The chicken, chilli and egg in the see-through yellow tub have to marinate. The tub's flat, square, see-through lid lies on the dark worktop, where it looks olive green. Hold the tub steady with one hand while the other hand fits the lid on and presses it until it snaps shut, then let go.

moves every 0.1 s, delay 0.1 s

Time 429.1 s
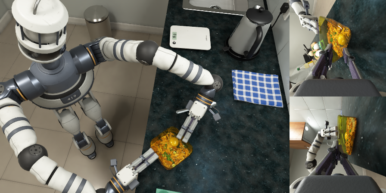C559 R505700305576501565500600500000e404680298 L537700326457562434536579550030e501644383

hold
hold
hold
hold
hold
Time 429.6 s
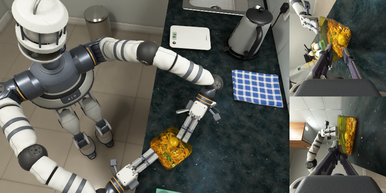C559 R505700305576500565500600500000e404680298 L537700326456561434535579550029e502645383

hold
hold
hold
hold
hold
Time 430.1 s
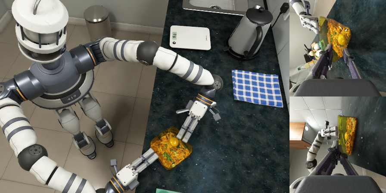C559 R505700305576501565500600500000e404680298 L537700326456561434535579550029e502644383

hold
hold
hold
hold
hold
